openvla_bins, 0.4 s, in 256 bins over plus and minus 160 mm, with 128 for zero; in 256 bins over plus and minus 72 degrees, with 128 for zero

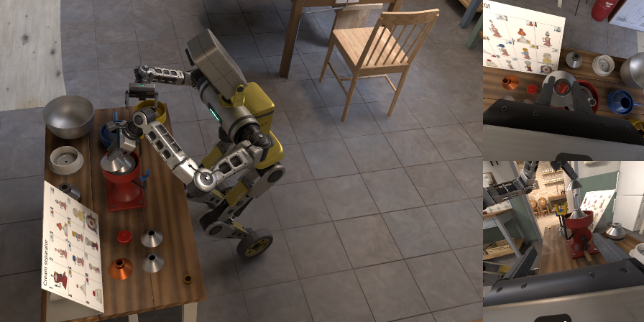R -434 -236 2029, 9 81 -59, -98 -2 -18, 110. L -464 -27 1666, -67 56 49, -17 -76 63, 33. Base. Camera 1643, 9 -65 -76

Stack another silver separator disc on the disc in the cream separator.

128 128 128 128 128 128 255 128 82 169 126 136 137 58 128 128 128
